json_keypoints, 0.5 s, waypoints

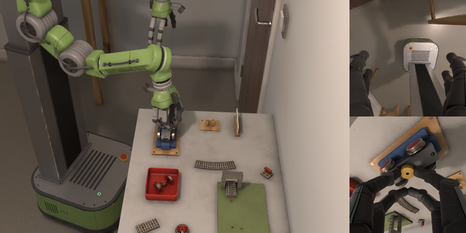R 544 -214 76, 19 -5 -98, 26 97 0, 18, tips 18 -17 146, 18 17 146, -18 6 142, -18 -6 142. L 350 169 160, 0 0 -100, 0 -100 0, 126, tips 18 74 147, 18 -74 147, -18 -74 147, -18 74 147. Base. Camera 982 -1266 1148, -28 69 -67, 93 38 1
{"right": {"points": [520.7, -208.0, 193.1, 538.9, -232.7, 75.6, 548.9, -195.8, 75.6], "thumb": [18.0, -17.3, 145.9], "index": [18.4, 16.9, 145.5], "middle": [-18.4, 5.7, 142.4], "ring": [-18.4, -6.2, 142.4]}, "left": {"points": [350.3, 168.9, 280.0, 350.1, 95.9, 160.0, 350.1, 242.0, 160.0], "thumb": [18.4, 74.0, 146.6], "index": [18.4, -74.1, 146.5], "middle": [-18.4, -74.1, 146.5], "ring": [-18.4, 74.1, 146.5]}, "base": [0.0, 0.0, 0.000]}

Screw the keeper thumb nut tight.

{"right": {"points": [526.9, -201.5, 193.0, 519.9, -228.2, 75.6, 542.9, -223.6, 75.5], "thumb": [18.2, -4.1, 140.8], "index": [18.4, -1.4, 138.3], "middle": [-18.4, -1.2, 139.0], "ring": [-18.4, 0.8, 139.0]}, "left": {"points": [349.6, 169.0, 279.5, 349.4, 96.0, 159.5, 349.5, 242.1, 159.4]}, "base": [0.1, -0.3, 0.000]}
